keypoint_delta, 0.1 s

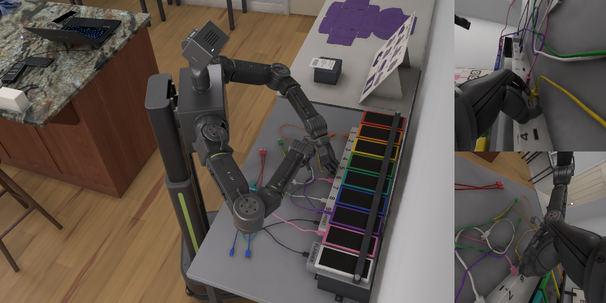R 164 1229 1114, 34 94 2, -4 0 100, 16, tips 14 19 91, 14 59 91, 5 37 62, -8 34 55, -18 33 50. L 277 1347 1167, 56 79 -25, 25 12 96, 5, tips 20 -27 91, 15 -50 91, 5 -38 52, -8 -36 47, -18 -35 43. Base. Camera 1370, -8 71 70, 99 11 0

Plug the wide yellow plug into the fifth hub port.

R501500500500501495500501504t500499500i500500500m500500499r500500500l500500500 L503497492507495511509500520t498474482i506523482m500500500r500500500l500500500 B500500500
